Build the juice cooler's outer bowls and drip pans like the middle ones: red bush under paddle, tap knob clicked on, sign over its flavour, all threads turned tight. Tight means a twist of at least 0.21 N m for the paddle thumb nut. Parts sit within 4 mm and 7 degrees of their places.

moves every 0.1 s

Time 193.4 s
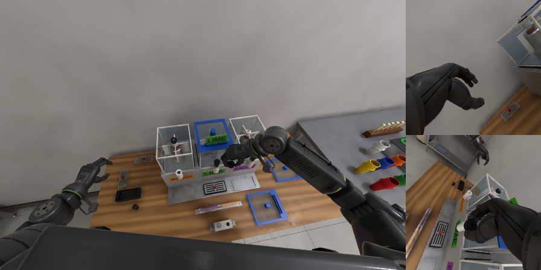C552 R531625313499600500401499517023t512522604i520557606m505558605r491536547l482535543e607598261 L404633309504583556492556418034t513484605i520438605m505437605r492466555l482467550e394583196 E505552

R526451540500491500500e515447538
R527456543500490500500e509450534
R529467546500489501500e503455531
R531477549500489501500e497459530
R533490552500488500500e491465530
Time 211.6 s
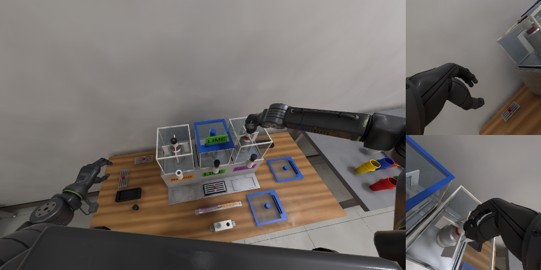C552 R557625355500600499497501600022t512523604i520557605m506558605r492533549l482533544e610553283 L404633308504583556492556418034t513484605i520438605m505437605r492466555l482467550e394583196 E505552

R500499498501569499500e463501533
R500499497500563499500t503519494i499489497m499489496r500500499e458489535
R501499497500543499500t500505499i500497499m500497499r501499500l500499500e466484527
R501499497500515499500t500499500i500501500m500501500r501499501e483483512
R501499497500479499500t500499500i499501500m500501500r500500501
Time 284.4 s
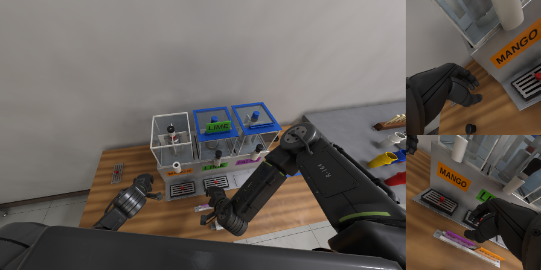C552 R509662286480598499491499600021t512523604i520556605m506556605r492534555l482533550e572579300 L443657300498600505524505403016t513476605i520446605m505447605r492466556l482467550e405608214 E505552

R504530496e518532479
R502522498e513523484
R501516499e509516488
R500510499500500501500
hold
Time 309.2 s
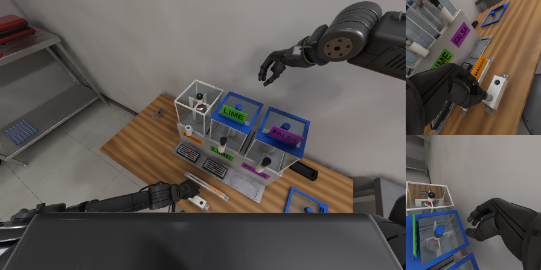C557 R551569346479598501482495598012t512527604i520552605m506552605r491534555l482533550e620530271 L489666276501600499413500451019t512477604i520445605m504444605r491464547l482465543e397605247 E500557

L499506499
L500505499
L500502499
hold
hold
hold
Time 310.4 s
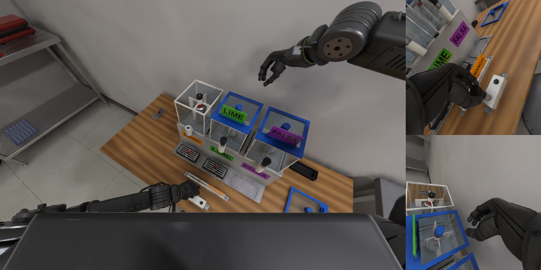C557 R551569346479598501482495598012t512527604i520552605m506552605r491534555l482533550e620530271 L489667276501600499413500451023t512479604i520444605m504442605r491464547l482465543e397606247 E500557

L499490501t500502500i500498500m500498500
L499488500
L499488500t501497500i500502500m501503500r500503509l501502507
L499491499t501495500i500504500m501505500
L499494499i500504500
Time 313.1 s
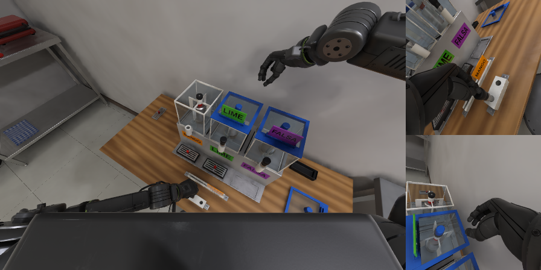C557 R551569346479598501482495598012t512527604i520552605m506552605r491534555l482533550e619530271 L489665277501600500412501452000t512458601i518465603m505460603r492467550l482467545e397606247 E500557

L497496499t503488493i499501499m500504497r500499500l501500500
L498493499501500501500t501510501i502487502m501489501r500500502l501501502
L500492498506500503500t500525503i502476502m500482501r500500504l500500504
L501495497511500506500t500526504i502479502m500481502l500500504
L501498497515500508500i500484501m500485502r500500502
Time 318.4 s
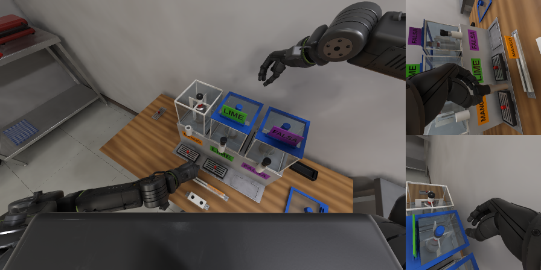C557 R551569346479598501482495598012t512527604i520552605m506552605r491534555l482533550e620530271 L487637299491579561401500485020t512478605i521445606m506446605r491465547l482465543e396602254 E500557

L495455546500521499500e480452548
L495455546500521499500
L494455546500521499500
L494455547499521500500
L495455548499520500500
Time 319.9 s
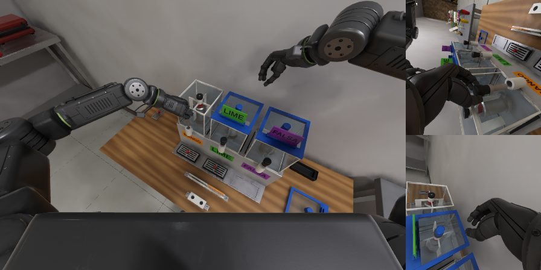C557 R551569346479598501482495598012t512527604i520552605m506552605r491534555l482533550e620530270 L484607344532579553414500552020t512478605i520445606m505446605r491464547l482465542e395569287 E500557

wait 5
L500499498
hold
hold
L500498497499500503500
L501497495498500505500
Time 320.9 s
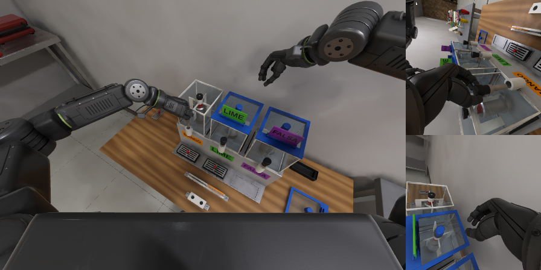C557 R551569346479598501482495598012t512527604i520552605m506552605r491534555l482533550e620530270 L484607344531579553414500552020t512478605i520445606m505446605r491464547l482465542e395569287 E500557

L501497495
hold
hold
hold
hold
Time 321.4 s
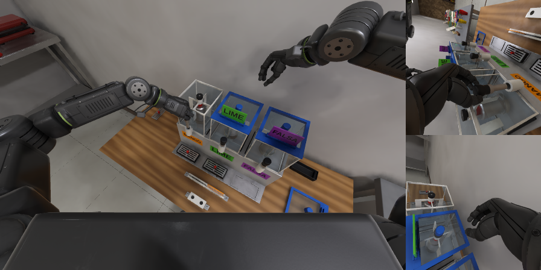C557 R551569346479598501482495598012t512527604i520552605m506552605r491534555l482533550e620530270 L484607343528581551414497552020t512478605i520445606m505446605r491464547l482465542e395568288 E500557

L500500499
L500502500499500501500
L500503500
L500504499
L500504498
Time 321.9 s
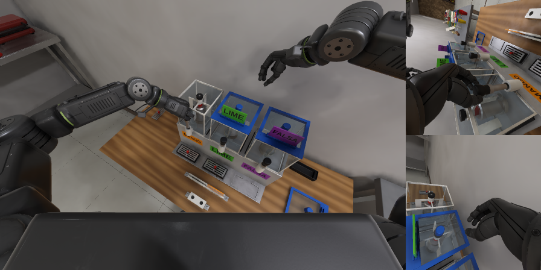C557 R551569346479598501482495598012t512527604i520552605m506552605r491534555l482533550e620530270 L484608343528582550414497552020t512478605i520445606m505446605r491464547l482465542e396568288 E500557

L499504498
L499504499
L499504499
L500503499
hold
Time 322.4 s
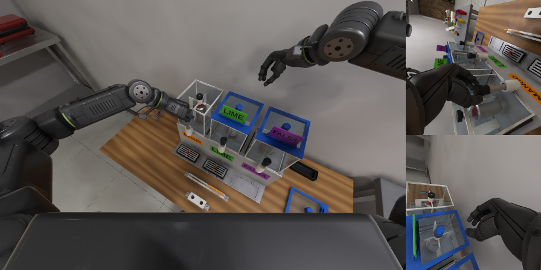C557 R551569346479598501482495598012t512527604i520552605m506552605r491534555l482533550e620530270 L484610343528582550414497552020t512478605i520445606m505446605r491464547l482465542e396569288 E500557

Lt501484495m500505498
hold
hold
L500502499
L500505499
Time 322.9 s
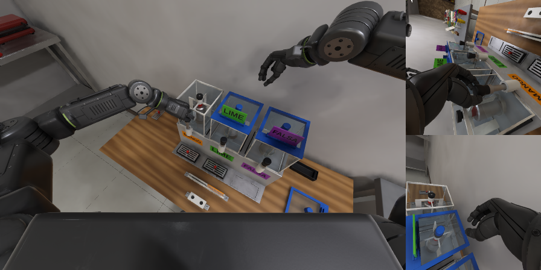C557 R551569346479598501482495598012t512527604i520552605m506552605r491534555l482533550e620530270 L484610343528582550414497552020t512478604i520445606m505446605r491464547l482465542e396569288 E500557

L500510499
L499512498
L499514498
L499514498
L500514499
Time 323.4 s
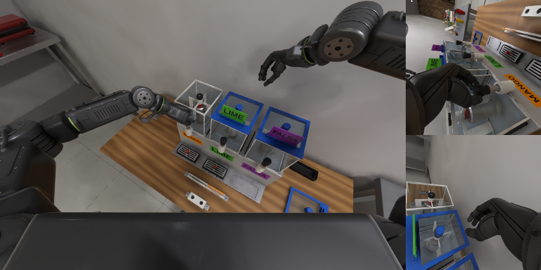C557 R551569346479598501482495598012t512527604i520552605m506552605r491534555l482533550e620530270 L484616343528582550414497552020t512478604i520445606m505446605r491464547l482465542e397572288 E500557

L500512499
L500510499
L499507499
hold
Lt503484496i498511497
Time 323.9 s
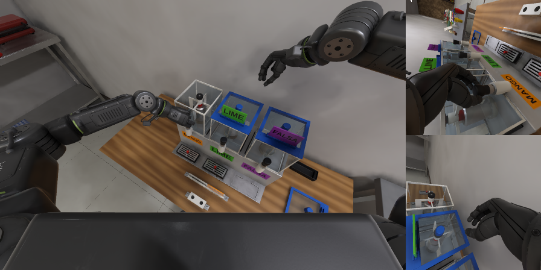C557 R551569346479598501482495598012t512527604i520552605m506552605r491534555l482533550e620530270 L484620343528582550414497552020t512478604i520445606m505446605r491464547l482465542e397574287 E500557

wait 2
L500499499t501491498i499505498m500503499
Lt500499500i501500500m500500501
L500498499t500501500i500499500m500499500
L500497498t500501500i500498500m500498500
L500494498t500502500i500498500m500498500
L500491498t500502500i500497500m500497500
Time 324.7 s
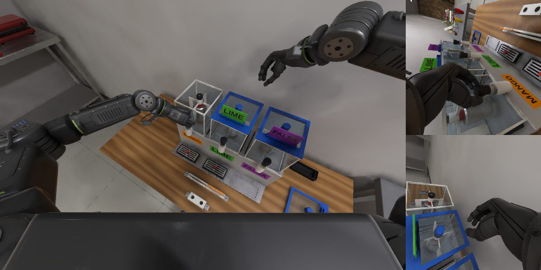C557 R551569346479598501482495598012t512527604i520552605m506552605r491534555l482533550e620530270 L484619343528582550414497552024t512480605i520443606m505444605r491464547l482465542e397574287 E500557

L498486499t500503500i500495500m500496500r500500501l500500501
L495481498t501501500i499497500r500501503l500501503
L489476495l501502505e490487495
L481473491m500499500r500502505l500501503e484485489
L469472487i500501499r500500503l501502503e477482481
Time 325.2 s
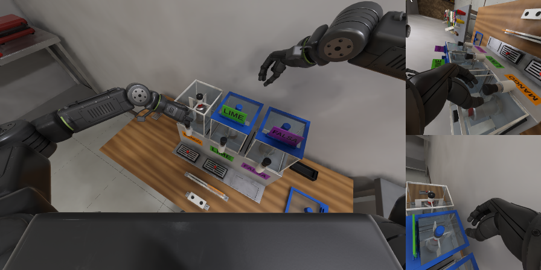C557 R551569346479598501482495598012t512527604i520552605m506552605r491534555l482533550e620530270 L481611342528582551414497551030t512482605i520439606m505440605r492465550l482466547e394569286 E500557

L460472484r500500503l501501503
L454473482r500500502
L454476481
L459480483r500500502l500500501
L467484486
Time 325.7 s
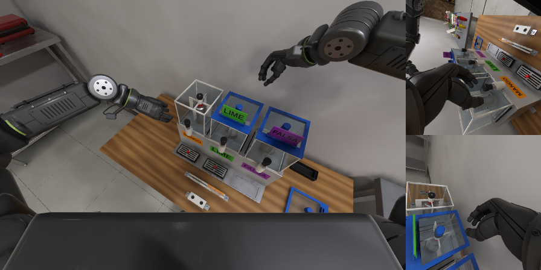C557 R551569346479598501482495598012t512527604i520552605m506552605r491534555l482533550e620530270 L463600335528581551414497551030t512482605i520440605m505440605r492466554l482467550e382562272 E500557

L479490491r500500501
hold
hold
L500499499
hold
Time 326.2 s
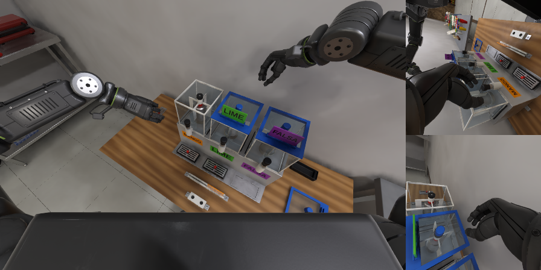C557 R551569346479598501482495598012t512527604i520552605m506552605r491534555l482533550e620530270 L457598333528582550414497552030t512482605i520440605m505440605r492466555l482467550e380560268 E500557

B499500501
B492497507
B480490519
B466482533
B456477544
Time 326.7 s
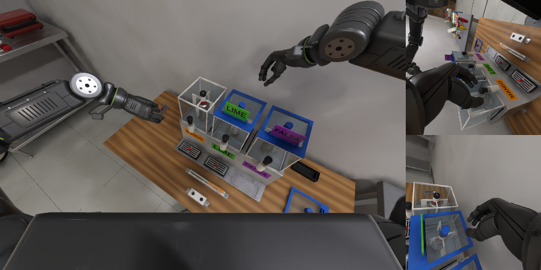C558 R551569345480598501482496598012t512527604i520552605m506552605r491534555l482533550e621530267 L458598331528582550414498552030t512482605i520440605m505440605r492466555l482467550e381560265 E500557

B449473550
B447472551
B451474548
B459479541
B471485530
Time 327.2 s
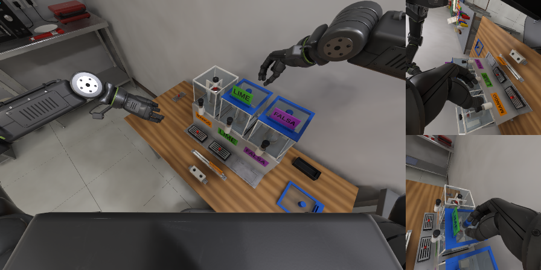C557 R551569347479598501482495598012t512527604i520552605m506552605r491534555l482533550e619530273 L457597334528582551414497552030t512482605i520440605m505440605r492466555l482467550e379561270 E500557

B485492515
hold
hold
hold
hold
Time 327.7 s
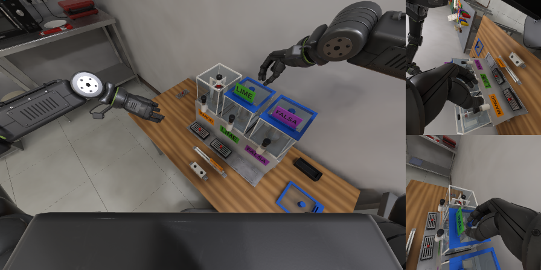C558 R551569346479598501482495598012t512527604i520552605m506552605r491534555l482533550e620530270 L457598333528582550414497552030t512482605i520440605m505440605r492466555l482467550e380560267 E500557

hold
hold
hold
hold
hold
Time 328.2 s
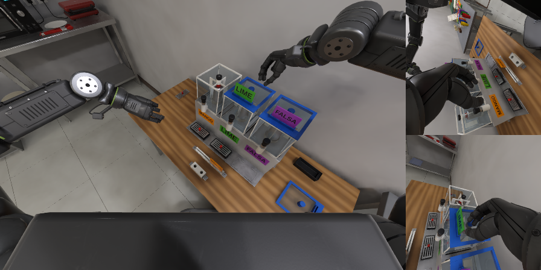C557 R551569346479598501482495598012t512527604i520552605m506552605r491534555l482533550e620530271 L457597333528582551414497552030t512482605i520440605m505440605r492466555l482467550e380560268 E500557

hold
hold
R501506489500497500500t501498500i500502500m500502500
R502514480500494499500t501493500i500507500m500507500
R504524469500491499500t500488500i500511500m500511500
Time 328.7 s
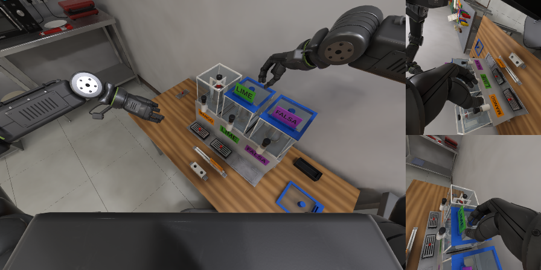C557 R551571343480598500479495598017t513525604i520555605m506554605r491534555l482533550e621532269 L457597333528582550414497552030t512482605i520440605m505440605r492466555l482467550e380560268 E500557

R506529461500488498500
R507535454500486498500t500494500
R507538451500484498500
R508540449500484498500
R509541450500483497500
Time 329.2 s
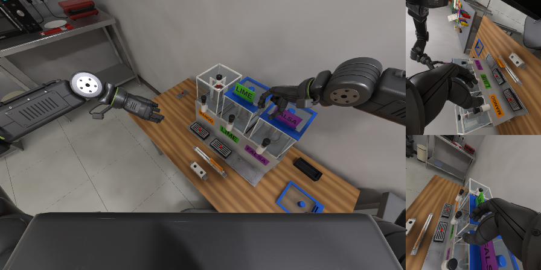C557 R554586325483598497460495591036t513515604i520563605m506563605r491534555l482533550e628543255 L457597333528582550414497552030t512482605i520440605m505440605r492466555l482467550e380560268 E500557

R511542450500483497500
R513543452500483497500
R516544453500483498500
R518544455501483498500
R521544457501482498500
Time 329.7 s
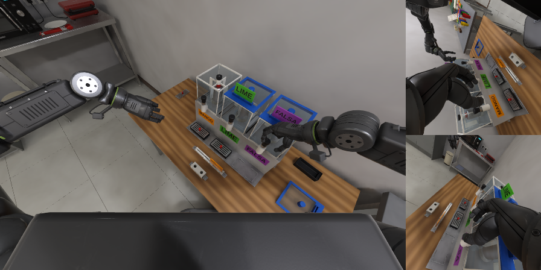C557 R560605304488599495438496578036t513515604i520563605m506563605r491534555l482533550e631553234 L457597333528582550414497552030t512482605i520440605m505440605r492466555l482467550e380560268 E500557

R524544458501482497500
R528545461501482497500
R531545463501482497500
R533545467502482497500e497492481
R536545469502482497500e498491490
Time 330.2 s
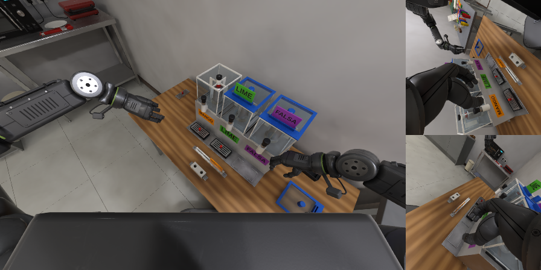C557 R573625288492600494419497559036t513515604i520563605m506563605r491534555l482533550e629555218 L457597333528582550414497552030t512482605i520440605m505440605r492466555l482467550e380560269 E500557

R539545472502482497500e501489500
R541544474502482498500e502492508
R543544477502482498500e505491517
R544543479502483498500e505495523
R546543481502483497500e505499528
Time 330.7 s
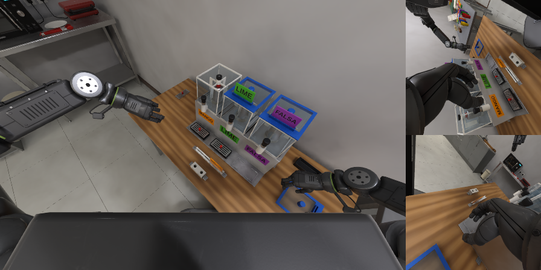C557 R590645277496600495407498536036t513515604i520563605m506563605r491534555l482533550e629551222 L457597333528582550414497552030t512482605i520440605m505440605r492466555l482467550e380560269 E500557

R547542483503483498500e504505531
R548541484503483498500e504507536
R548541485503483498500
R544540487502485498500
R539538490502487498500e496522538
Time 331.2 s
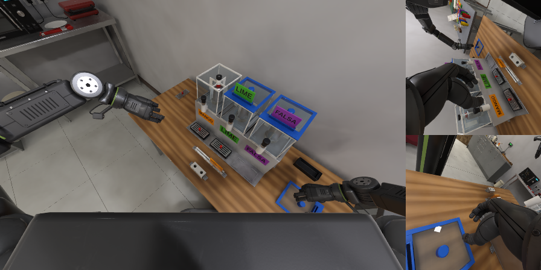C557 R611663270498600498401499512036t513515604i520563605m506563605r491534555l482533550e630555237 L457598333528582550414497552030t512482605i520440605m505440605r492466555l482467550e380560268 E500557

R530534493502490498500e495524530
R522530494501492499500e494525522
R512523496501495499500e495522513
R505517497e496517507
R501510498e498511502
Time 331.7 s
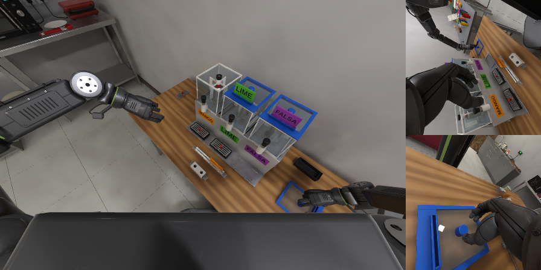C557 R620675268499600500400499501036t513515604i520563605m506563605r491534555l482533550e628564246 L457597333528582550414497552030t512482605i520440605m505440605r492466555l482467550e379560268 E500557

R500504499
hold
hold
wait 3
R499500500
hold
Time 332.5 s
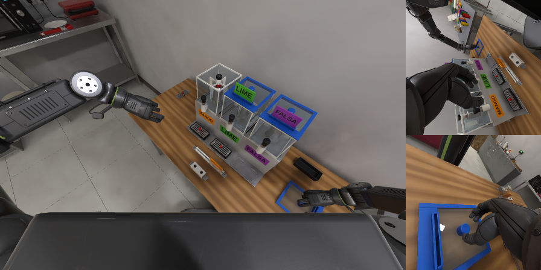C557 R621677268500600500400500501036t513515604i520563605m506563605r491534555l482533550e628565246 L457597333528582550414497552030t512482605i520440605m505440605r492466555l482467550e380560268 E500557

hold
hold
R499503499
R499508499
R499515499
R499519499t500503500i500498500m500498500
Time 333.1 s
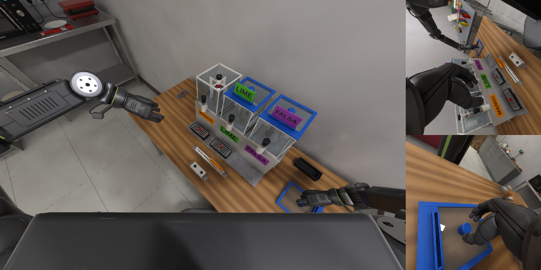C557 R620679268500600500400500501036t513515604i520563605m506563605r491534555l482533550e627568248 L457597333528582550414497552030t512482605i520440605m505440605r492466555l482467550e380560268 E500557

R499517499t500505500i500495500m500496500
R499512499t500505500
R500506499t500505500i500495500m500496500
Rt500504500i500495500m500496500
Rt500499500i500495500m500496500
